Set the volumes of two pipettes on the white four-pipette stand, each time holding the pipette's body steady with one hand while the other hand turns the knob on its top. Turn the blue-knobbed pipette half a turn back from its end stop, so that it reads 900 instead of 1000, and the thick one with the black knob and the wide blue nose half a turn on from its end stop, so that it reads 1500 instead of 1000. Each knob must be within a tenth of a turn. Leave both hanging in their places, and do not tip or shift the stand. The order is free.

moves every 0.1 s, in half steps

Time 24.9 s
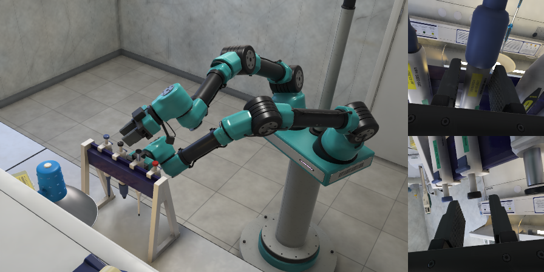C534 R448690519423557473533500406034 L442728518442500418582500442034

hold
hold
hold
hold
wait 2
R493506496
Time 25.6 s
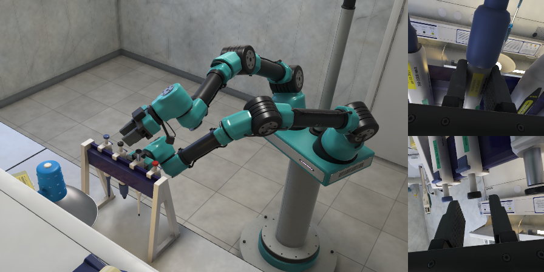C534 R448690519423557473533500406034 L442728518442500418582500442024

R482514493
R478518492
R478514495
R483512496
R487508497
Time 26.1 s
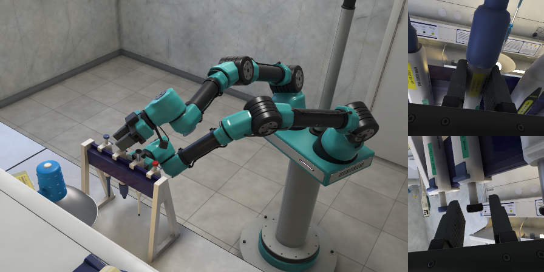C534 R443694517423557473533500406034 L442728518442500418582500442024

R495506496
R498502499
hold
R500500500500500500466
hold
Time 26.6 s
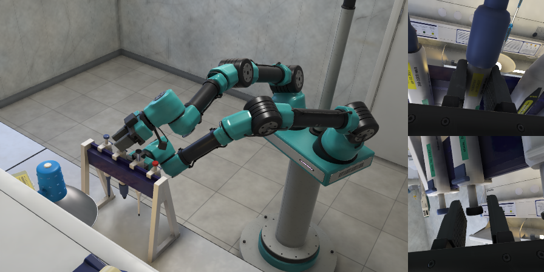C534 R442695517423557473533500406025 L442728518442500418582500442024

hold
hold
hold
hold
R501500498500498500500
R501500498500484500500
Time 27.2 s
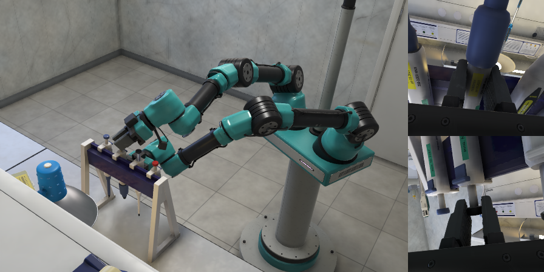C534 R442695517423557472535500406017 L442728518442500418582501442024

R501500496500470500500
R501500496500464500500
R504500495500462500500
R503500497500462500500
R503500497500462500500
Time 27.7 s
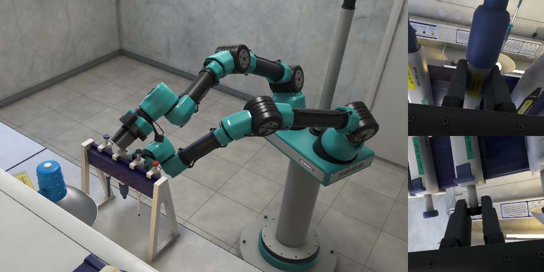C534 R443695516437557447565500424017 L442728518442500418582500442024

R503500497500464500500
R503500497500466500500 L500500500
R503500497500468500500
R503500497500468500500
R504500498500468500500
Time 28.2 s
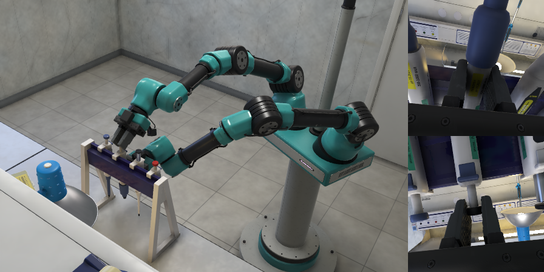C534 R443695515457557430585500448017 L442728518442501419581500442024

R504500498500468500512
R504500498500480500500
hold
R500500500
R497502500500502500500
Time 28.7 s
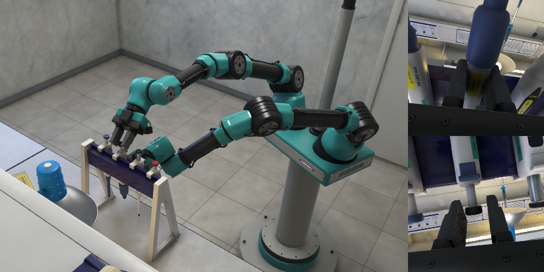C534 R444695515465557426591500458029 L442728518442500418582500442024

R496502502501516498500
R496500502501530498500
R499498502500532500500
R499498502499530502500
R497500503500532500500
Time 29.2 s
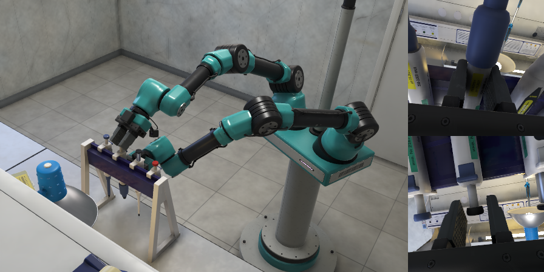C534 R443695515448558437577500436029 L442728518442500418582500442024

R497500503500534500500
R496500502499536502500
R497500500499536502500
R497500503500536500500
R497498503500538500500
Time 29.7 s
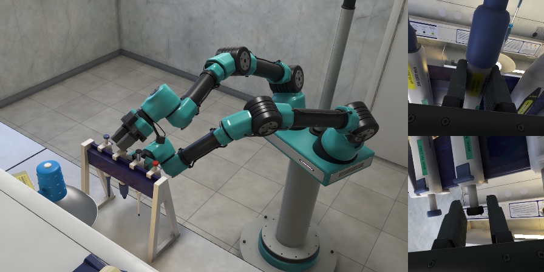C534 R443695516430558458551500414029 L442728518442500418582500442024

R497500503500538500500
R497500503500534500500
R499500504500522500500
hold
hold
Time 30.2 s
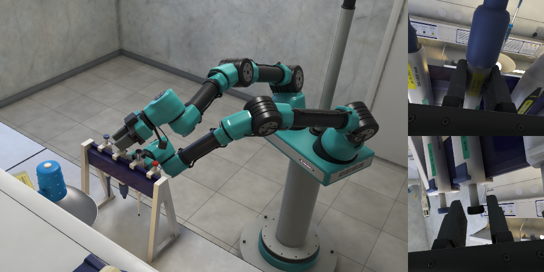C534 R442695517423558473533500405029 L442728518442500418582500442024

R500502497500500500471
L500500500
hold
hold
R500498500500498500500
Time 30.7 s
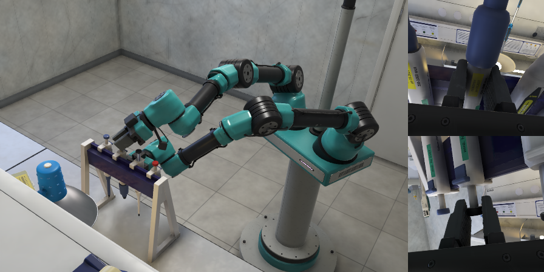C534 R442695517423558473533500406018 L442728518442500418582500442024

R501498498500484500500
R500498497499470502500
R500498497499464502500
R503498497500462500500
R503498497500460500500
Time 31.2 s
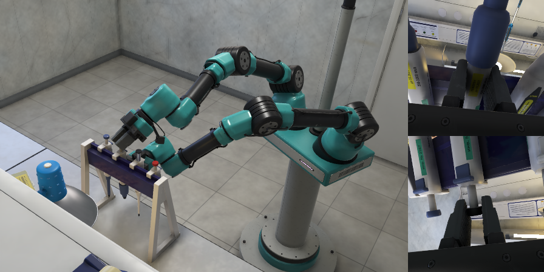C534 R443695516434557452559500419018 L442728518442500419581500442024

R503498497500460500500
R503500497500464500500
R503500497500466500500
R504500498500468500500
R504500498500468500500
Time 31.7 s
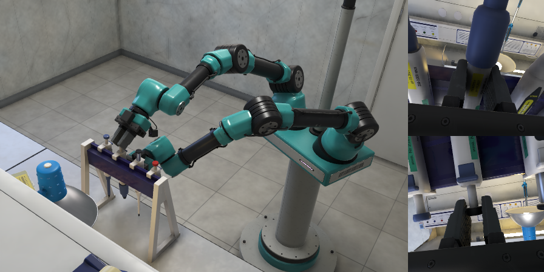C534 R443695515453557433582500442018 L442728518442500419581500442024

R504500498500468500500
R504500498500470500511
R504500498500480500500
R501498498
hold
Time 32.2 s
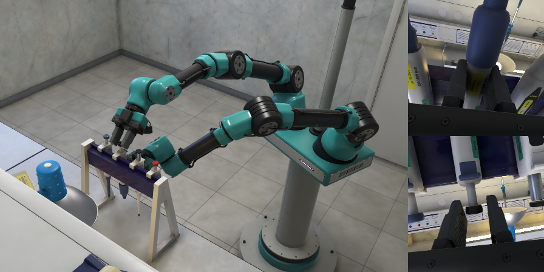C534 R444694515465557425591500458029 L442728518442500418582500442024

R500502500
hold
hold
R496502502501516498500
R495502503501530498500
R499500502500532500500
